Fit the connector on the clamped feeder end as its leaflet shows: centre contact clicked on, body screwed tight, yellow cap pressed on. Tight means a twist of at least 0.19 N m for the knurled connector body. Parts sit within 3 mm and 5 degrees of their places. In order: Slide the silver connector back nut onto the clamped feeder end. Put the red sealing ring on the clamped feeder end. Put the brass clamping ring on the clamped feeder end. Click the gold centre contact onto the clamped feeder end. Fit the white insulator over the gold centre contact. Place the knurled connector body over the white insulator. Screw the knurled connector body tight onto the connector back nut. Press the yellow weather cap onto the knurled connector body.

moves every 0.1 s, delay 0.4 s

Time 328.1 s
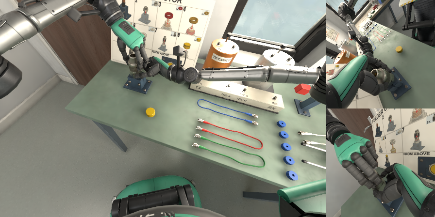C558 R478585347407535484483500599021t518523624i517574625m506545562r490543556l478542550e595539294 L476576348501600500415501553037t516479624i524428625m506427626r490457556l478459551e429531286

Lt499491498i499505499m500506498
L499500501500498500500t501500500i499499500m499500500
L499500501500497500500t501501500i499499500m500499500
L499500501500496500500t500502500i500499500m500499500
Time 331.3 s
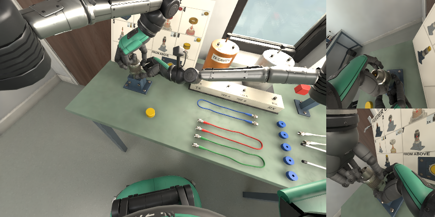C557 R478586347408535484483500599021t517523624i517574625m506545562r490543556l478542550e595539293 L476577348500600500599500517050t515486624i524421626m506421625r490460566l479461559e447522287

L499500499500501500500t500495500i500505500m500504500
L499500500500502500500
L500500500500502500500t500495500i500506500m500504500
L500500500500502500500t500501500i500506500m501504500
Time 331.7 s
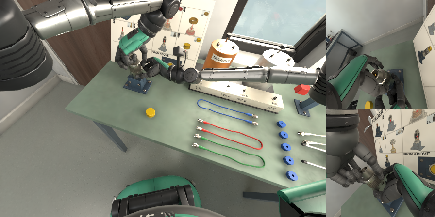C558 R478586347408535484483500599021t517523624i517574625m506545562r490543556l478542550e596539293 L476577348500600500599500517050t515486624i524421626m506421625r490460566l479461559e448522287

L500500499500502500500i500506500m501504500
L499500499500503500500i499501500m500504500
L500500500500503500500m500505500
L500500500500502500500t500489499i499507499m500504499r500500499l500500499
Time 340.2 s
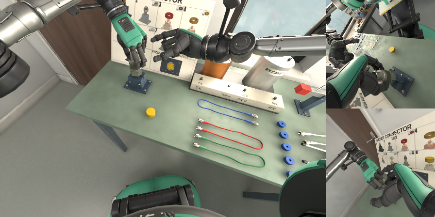C558 R498554335407533485486506599058t515501624i517603624m506543574r490540566l479539560e614513274 L477574348506599511431496573037t518480624i524429626m506428625r490457555l478459551e434529287

R494532519502500500500
R488531517
R483530513502499501500
R480525510
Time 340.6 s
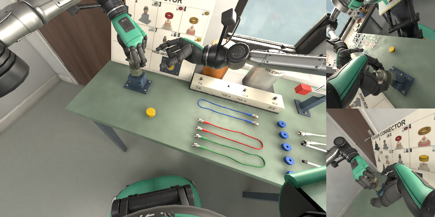C558 R501564341407534484484503599053t515501624i515593625m506543574r490540566l479539560e616529275 L477574348506599511432496573037t518480624i524429626m506429625r490457555l478459551e433529286

R487516505501500500500
R495505502
hold
hold
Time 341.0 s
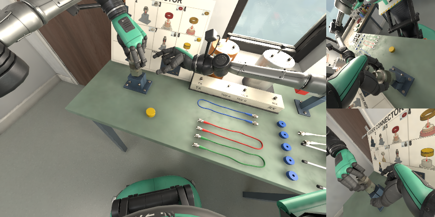C558 R497576348407534483483501598052t515501624i515593626m506543574r490540566l479539560e610543280 L477574348506599511432496573037t518480624i524429626m506429625r490457555l478459551e434529286

hold
hold
hold
Lt501473493i498515496
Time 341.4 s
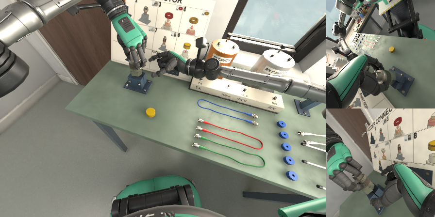C558 R494581350407534484482500598052t515501624i515592626m506543574r490540566l479539560e607547282 L477574348506599511432496573037t518480624i524429626m506429625r490457555l478459551e434529286

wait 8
L502498499502499498500
L501498498504499497500
L501498497505499496500
L501499496505500497500
L501500497503500498500
L501502498
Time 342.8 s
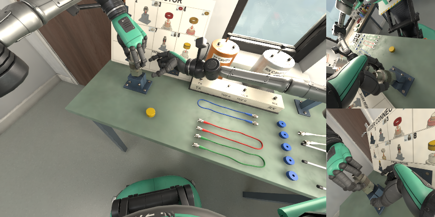C558 R494581350407534484483500598052t515501624i515592626m506543574r490540566l479539560e607547282 L477574348506599512432495573037t519481624i524430626m506429625r490457555l478459551e432529286

L501503499
L501503499
L501504499
L501506500
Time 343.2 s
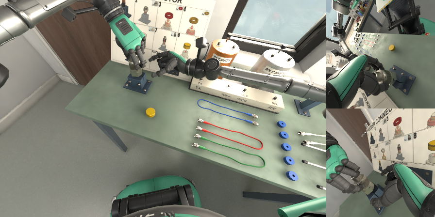C558 R494581350407534484483500598052t515501624i515592626m506543574r490540566l479539560e607547282 L477574347510598519431493572037t519481624i524430626m506429625r490457555l478459551e425530284

hold
L501500499500500499500
hold
hold
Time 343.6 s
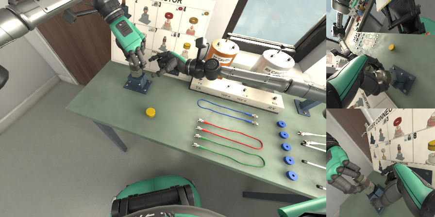C558 R494581350407534484483500598052t515501624i515592626m506543574r490540566l479539560e607547282 L477575347510598519431493572037t519481624i524430626m506429625r490457555l478459551e425531284

R495500496500505500500 Lt499479495i498511497m500508497
R490501492500511500500e496470512 Lt500493499i499504499m500503499
R488500490501513500500e492468515 Lt500501500i500499500m500499500
R489503491500513500500e490476514 L501499500499498500500t500501500i500499500m500499500
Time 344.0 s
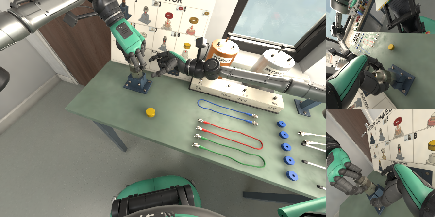C558 R494581350407534484483500598052t515501624i515592626m506543574r490540566l479539560e607547282 L477576347510598519431493572037t519481624i524430626m506429625r490457555l478459551e424532284

R489503492500512500500e488485513 L501499501497493501500t500501500i500498500m500498500
R488503494500509500500 L501499501494488502500t499501500i500498500m500497500
R488504496500505499500 L500499501493486502500t499504500i500493500m500494500r500501502l500501501
R488504499 L500500501492485502500t497508500i500490500m500492500r500503503
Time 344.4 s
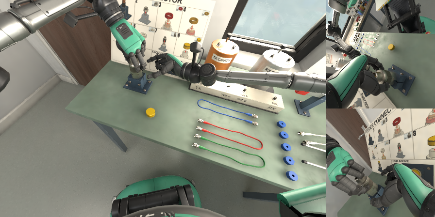C558 R490581348406534495494500600052t515501624i515592626m506543574r490540566l479539560e605538286 L477576347511598519431493572039t520482625i524429626m506428625r490457555l478459551e424532284

R488503500 L499499502492484502500t496506500m500493500r500501505l500501504e501497500
R488504500 L499499501493485502500t497502500i499496500r500501504l501501504
R488504501 L499499501493485502500t498499500r500501506l501501506
R489504500 L500500501493486502500r500501505
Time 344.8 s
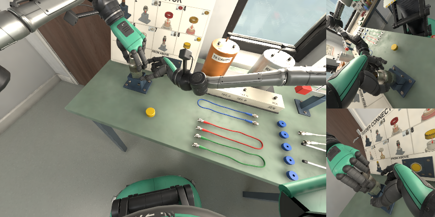C558 R485582346406534507507500600052t515501624i515592626m506543574r490540566l479539560e600534291 L477576347506599513422496562046t519485625i524425626m506425625r490457556l478459551e425532284

R493502500 L500499501496491501500r500500504l501500504
L500499500499496500500r500500502
R500499500 Lt500499500
L500500500500500500500
